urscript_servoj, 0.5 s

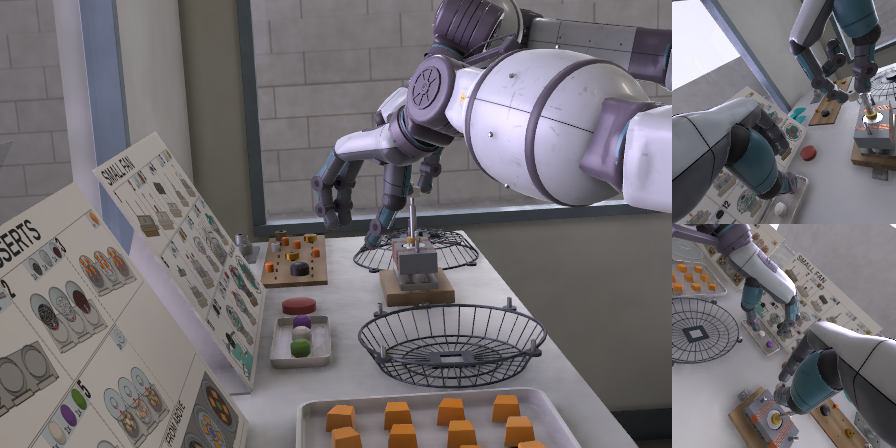R joints 137 46 -89 124 72 -70 54, 662 -31 179, 0 0 -100, 87 49 0, 2, tips 22 42 153, 24 73 155, 9 55 80. L joints 116 59 -76 120 66 -43 25, 744 98 147, 25 -24 -94, -69 64 -35, 40, tips 22 -28 153, 30 -88 154, 6 -88 154. Torso joints 278. Base. Camera 707 1263 386, 5 -98 -20, -100 -4 -5
servoj([2.3834, 0.8057, -1.5466, 2.1724, 1.2531, -1.2173, 0.9385]) # right
rq_move(252) # right
set_thumb([0.022, 0.042, 0.153]) # right
set_index([0.024, 0.073, 0.155]) # right
set_middle([0.009, 0.055, 0.080]) # right
servoj([2.0174, 1.0240, -1.3245, 2.0898, 1.1585, -0.7512, 0.4449]) # left
rq_move(169) # left
set_thumb([0.022, -0.028, 0.153]) # left
set_index([0.030, -0.088, 0.154]) # left
set_middle([0.006, -0.088, 0.154]) # left
set_torso([0.278])
set_base([0.000, 0.000, 0.0000])

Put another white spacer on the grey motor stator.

servoj([2.3222, 0.8096, -1.5797, 2.1914, 1.1652, -1.1873, 0.9707]) # right
rq_move(255) # right
set_thumb([0.022, 0.047, 0.152]) # right
set_index([0.024, 0.069, 0.153]) # right
servoj([2.0160, 1.0238, -1.3199, 2.0905, 1.1595, -0.7537, 0.4438]) # left
rq_move(170) # left
